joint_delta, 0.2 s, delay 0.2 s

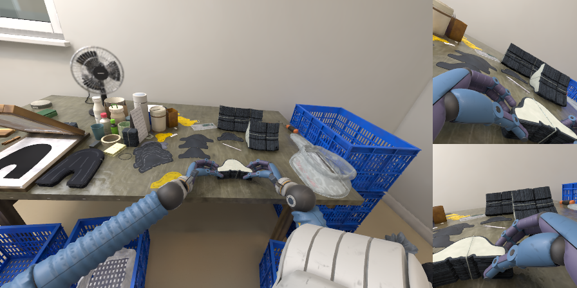R joints -23 11 59 143 -139 50 -125, 363 -634 34, 85 13 -52, 33 -89 31, 35, tips 15 19 145, 23 70 142, 6 68 142, -10 65 138. L joints 64 -5 -84 95 12 -25 121, 459 -542 38, -40 -88 -24, -90 43 -9, 34, tips 15 -12 144, 23 -63 142, 6 -60 142, -10 -56 138. Torso joints 251. Camera 111 -74 516, 53 -67 -51, -75 -66 10

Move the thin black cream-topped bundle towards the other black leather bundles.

R502511508506503516511483t501509500i499492498m500496499r500500500 L507499503506508492499481t500490501i498507499m500503500r500501500
